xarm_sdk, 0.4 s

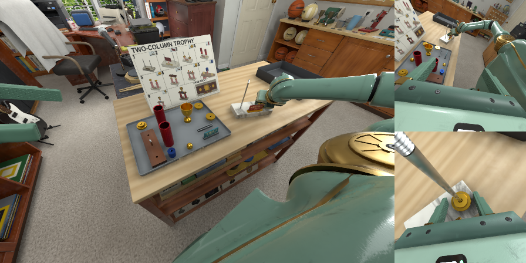R 423 -633 44, 42 -50 -76, -77 -64 0, 59. L 429 58 327, -17 -92 -37, -98 12 15, 110. Camera 171 -45 454, 54 -38 -76, -58 -82 0
right.set_servo_cartesian([422.7, -632.9, 43.7, -179.7, -40.5, -50.3])
right.set_gripper_position(453)
left.set_servo_cartesian([429.2, 58.1, 327.3, 157.1, -66.6, -75.6])
left.set_gripper_position(850)

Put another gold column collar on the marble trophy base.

right.set_servo_cartesian([418.5, -627.5, 56.1, -179.7, -40.4, -50.4])
right.set_gripper_position(449)
left.set_servo_cartesian([429.3, 58.0, 327.5, 157.2, -66.6, -75.7])
